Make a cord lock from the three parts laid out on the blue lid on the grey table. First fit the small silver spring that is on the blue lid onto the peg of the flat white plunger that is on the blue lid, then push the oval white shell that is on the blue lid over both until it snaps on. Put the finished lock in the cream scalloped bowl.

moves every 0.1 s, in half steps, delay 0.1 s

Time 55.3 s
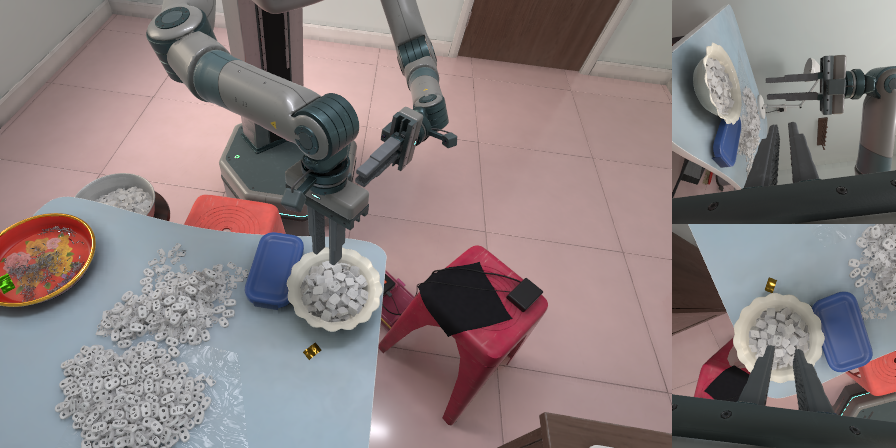C553 R503656350504599490422510561027e439596417 L518648390438500422500400500014e565663526

hold
hold
hold
hold
hold
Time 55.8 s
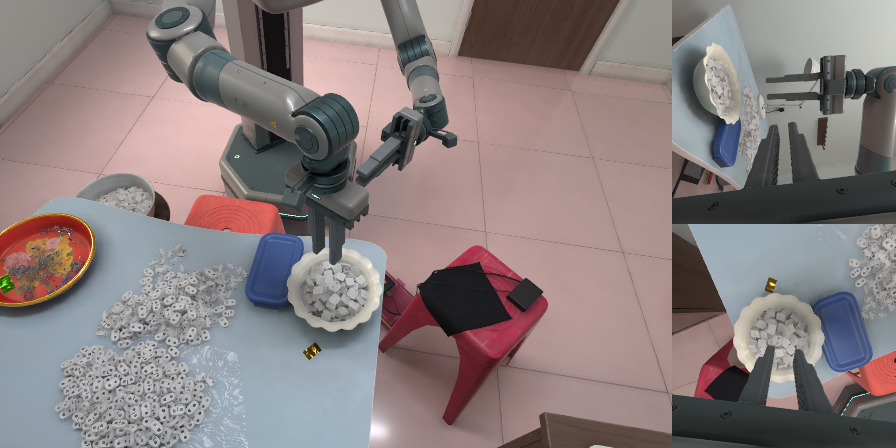C553 R503656350504599490422510561027e439596417 L518648390438500422500400500014e565663526

hold
hold
hold
hold
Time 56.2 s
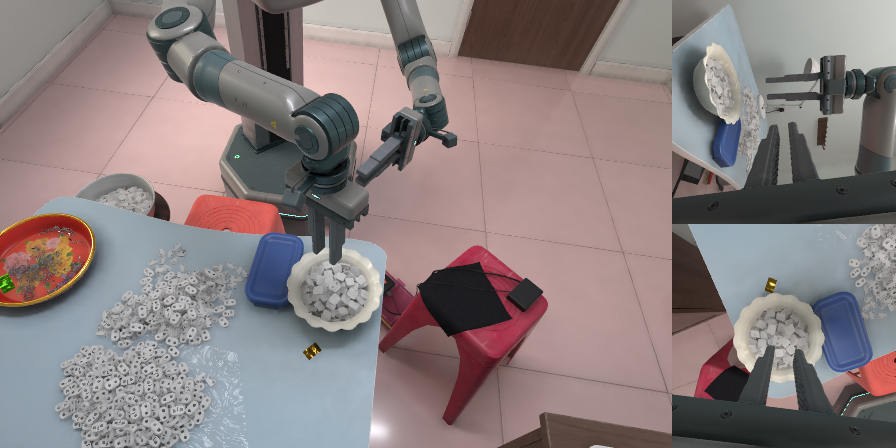C553 R503656350504599490422510561027e439596417 L518648390438500422500400500014e565663526

hold
hold
hold
hold
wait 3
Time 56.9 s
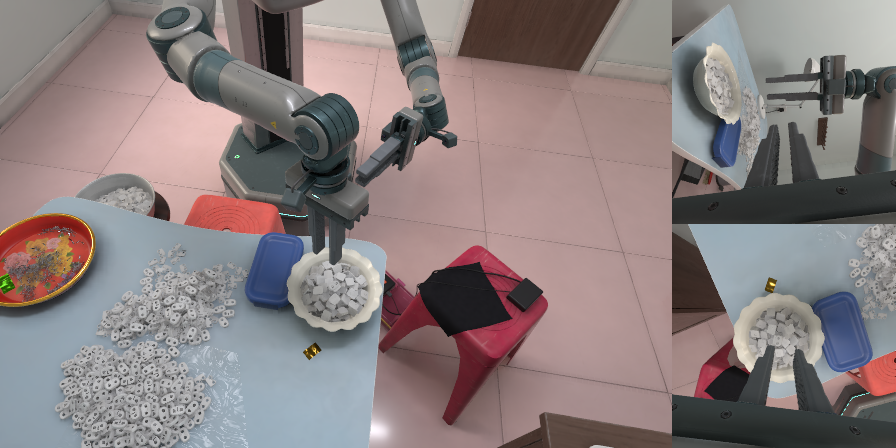C553 R503656350504599490422510561027e439596417 L518648390438500422500400500014e565663526

hold
hold
hold
hold
